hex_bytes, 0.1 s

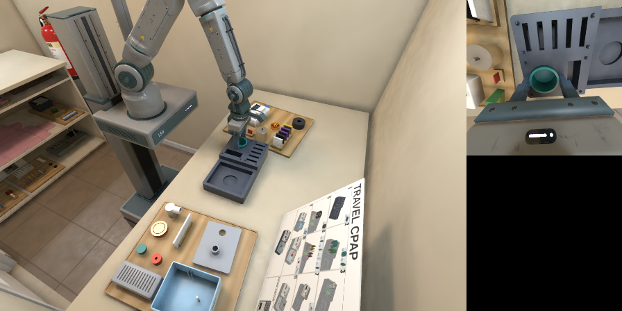R 12 607 683, 0 100 0, -42 0 -91, 59. Base. Camera 679, -2 71 70, 100 2 0

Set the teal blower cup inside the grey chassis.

7FA80380380080080058B800800800
